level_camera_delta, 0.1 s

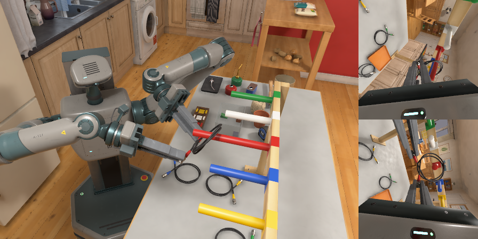R 7 547 527, 94 29 -16, 20 -88 -44, 12. L 62 550 620, 58 27 -77, 50 -86 7, 12. Camera 907, 1 62 78, 100 -1 0

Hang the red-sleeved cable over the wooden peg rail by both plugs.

R525531488500500499488 L525531489500500499488
